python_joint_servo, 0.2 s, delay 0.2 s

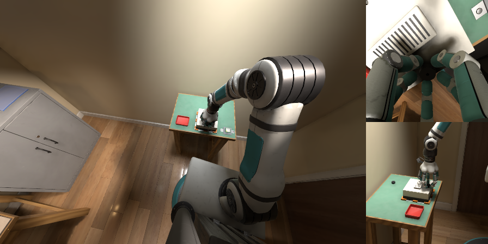R joints -23 29 119 0 31 -163, 474 179 83, 0 0 -100, -99 -11 0, 31, tips 0 -23 146, 23 -8 147, 14 19 147, -14 19 147, -23 -8 147. Torso joints 704. Camera 6 209 834, 48 16 -86, 31 -95 0
arm.servo_j([-0.406, 0.511, 2.084, 0.002, 0.547, -2.849])
arm.gripper.move(0.031)
arm.move_thumb(0.000, -0.023, 0.146)
arm.move_index(0.023, -0.008, 0.147)
arm.move_middle(0.014, 0.019, 0.147)
arm.move_ring(-0.014, 0.019, 0.147)
arm.move_little(-0.023, -0.008, 0.147)
torso.move(0.704)

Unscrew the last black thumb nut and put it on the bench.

arm.servo_j([-0.402, 0.506, 2.090, 0.002, 0.544, -2.172])
